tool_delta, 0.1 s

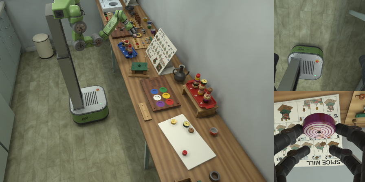R -14 1021 1797, 57 82 9, -16 0 99, 43, tips 18 -29 147, 18 29 147, -18 22 145, -18 -23 145. L -734 1132 2481, 0 100 0, 93 0 37, 126, tips 18 74 147, 18 -74 147, -18 -74 147, -18 74 147. Base. Camera 2141, 0 71 70, 100 0 0

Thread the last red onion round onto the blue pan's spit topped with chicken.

R500501500500500500485t500505499i500493498m500500501r500500500 L501500500
